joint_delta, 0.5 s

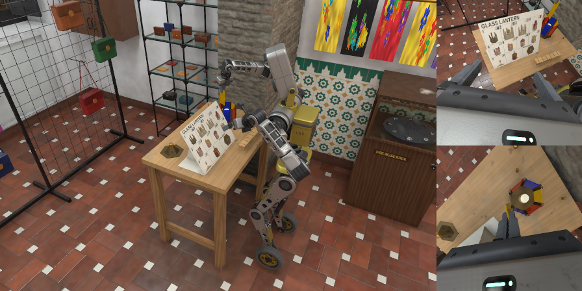R joints 104 37 -87 83 -96 98 73, 549 -222 274, 25 -13 -96, -47 -88 0, 2. L joints 95 133 -40 132 -35 81 -22, 205 335 406, 66 -41 -63, -58 -81 -9, 110. Torso joints 434. Base. Camera -295 1506 1223, 36 -72 -59, -89 -45 -1

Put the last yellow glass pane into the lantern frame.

R482481488432474478489498 B500500500
